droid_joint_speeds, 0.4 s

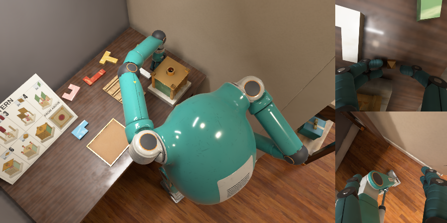R joints -52 12 -14 125 -4 -26 134, 36 -259 577, 40 -1 -91, -54 -81 -23, 126, tips 0 -75 146, 12 74 147, -12 74 147. L joints 118 8 -96 51 -74 74 3, 521 -133 814, -1 1 -100, 47 -88 -1, 32, tips 0 26 129, 12 -24 130, -12 -24 130. Torso joints 416. Base. Camera -189 354 2012, 34 -27 -90, -58 -81 3

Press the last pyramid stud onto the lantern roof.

[0.00, 0.00, 0.00, 0.00, 0.00, 0.00, 0.00, 0.00, 0.000, 0.000, 0.000, 0.000, 0.000, 0.000, 0.000, 0.000, 0.000, -0.04, -0.03, -0.02, -0.03, -0.02, -0.03, -0.01, 0.74, 0.000, 0.000, 0.000, 0.000, -0.003, 0.000, 0.000, 0.000, 0.000, 0.000, 0.000, 0.000, 0.000]
